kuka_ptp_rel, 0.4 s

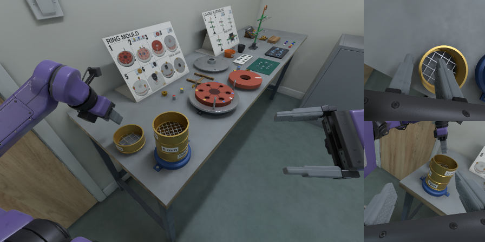R joints 154 66 41 120 25 -67 93, 378 -93 233, -16 95 -26, 87 26 41, 94. L joints -27 81 -124 130 48 116 -7, 423 382 109, 46 0 -89, 0 -100 0, 36. Torso joints 547. Base. Head 20 43. Camera 128 28 468, 69 25 -68, 34 -94 0

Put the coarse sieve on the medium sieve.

L: PTP_REL {A1 -0.23, A2 -0.42, A3 -0.29, A4 0.25, A5 -0.29, A6 -0.38, A7 0.11}
